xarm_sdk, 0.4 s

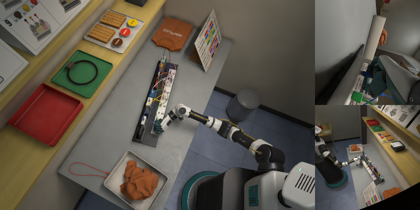R 616 -345 64, 89 11 -43, -10 99 4, 4, tips 18 33 106, 19 59 108, 7 45 63, -10 43 56, -22 41 51. Base. Camera 518 130 1352, 7 -45 -89, -98 -19 2
arm.set_servo_cartesian([616.4, -344.8, 63.6, 174.1, 64.1, -179.8])
arm.set_gripper_position(39)
arm.move_thumb(17.7, 32.7, 106.3)
arm.move_index(18.8, 59.2, 108.2)
arm.move_middle(6.5, 44.9, 62.9)
arm.move_ring(-10.1, 43.2, 55.8)
arm.move_little(-22.0, 41.4, 50.8)
base.move(0.0, 0.0, 0.0)

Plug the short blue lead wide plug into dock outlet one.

arm.set_servo_cartesian([615.4, -344.9, 59.7, 174.1, 64.1, -179.8])
arm.set_gripper_position(0)
arm.move_thumb(18.2, 38.8, 103.2)
arm.move_index(19.8, 51.3, 104.2)
arm.move_middle(6.5, 45.0, 62.8)
arm.move_ring(-10.3, 43.5, 55.5)
arm.move_little(-21.6, 41.3, 50.8)
base.move(0.0, 0.1, 0.0)
